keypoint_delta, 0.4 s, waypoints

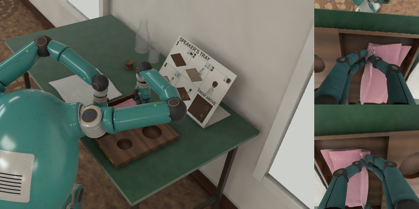R 26 1161 1343, 0 100 0, 59 0 -81, 0, tips 0 -9 146, 12 4 147, -12 5 148. L -158 1164 1223, -1 100 0, -61 0 80, 0, tips 0 11 146, 12 -5 147, -12 -4 147. Base. Camera 1208, 6 64 76, 100 -9 0

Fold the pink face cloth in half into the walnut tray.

R507508491501499499501499499t500527484i500481489m500477488 L506508491501501499501501499t500473485i500520489m500522488
